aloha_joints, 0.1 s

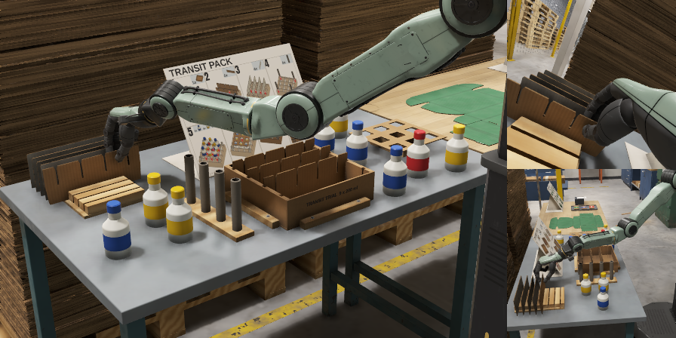R joints -28 47 45 -22 -39 39, 850 382 96, 30 19 -93, 95 3 31, 12, tips 19 41 148, 30 71 150, 9 72 150, -13 48 80. Torso joints 627. Base. Camera -797 989 780, 78 -48 -39, -53 -85 -2
[-0.494, 0.822, 0.784, -0.382, -0.681, 0.673, 0.10, 0.019, 0.041, 0.148, 0.030, 0.071, 0.150, 0.009, 0.072, 0.150, -0.013, 0.048, 0.080, 0.627, 0.000, 0.000, 0.000]

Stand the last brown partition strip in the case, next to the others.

[-0.498, 0.820, 0.783, -0.382, -0.700, 0.683, 0.10, 0.019, 0.041, 0.148, 0.030, 0.071, 0.150, 0.009, 0.072, 0.150, -0.013, 0.048, 0.080, 0.627, 0.000, 0.000, 0.000]
